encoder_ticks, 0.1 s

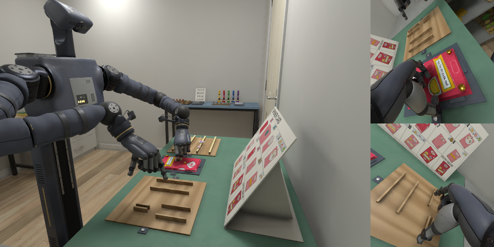R joints 62 54 -75 126 38 -78 68, 487 -174 92, 0 0 -100, 100 7 0, 72, tips 15 -12 123, 15 105 124, 6 44 74, -10 40 66, -21 39 60. L joints 48 51 -65 104 82 -54 -32, 474 146 11, 0 0 -100, -27 96 0, 28, tips 16 -17 107, 17 -76 107, 6 -44 72, -10 -42 61, -22 -40 55. Torso joints 677. Camera 798 -727 412, -31 92 -24, 95 31 -2
2748,2660,1200,3482,2481,1160,2821,72,15,-12,123,15,105,124,6,44,74,-10,40,66,-21,39,60,2597,2629,1304,3235,2984,1432,1679,28,16,-17,107,17,-76,107,6,-44,72,-10,-42,61,-22,-40,55,677

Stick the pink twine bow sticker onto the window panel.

2748,2660,1199,3481,2481,1160,2821,72,15,-13,123,15,105,124,7,43,74,-10,40,66,-21,39,60,2618,2650,1323,3235,3034,1398,1643,25,17,-20,107,17,-74,107,6,-44,74,-10,-40,66,-21,-39,60,677
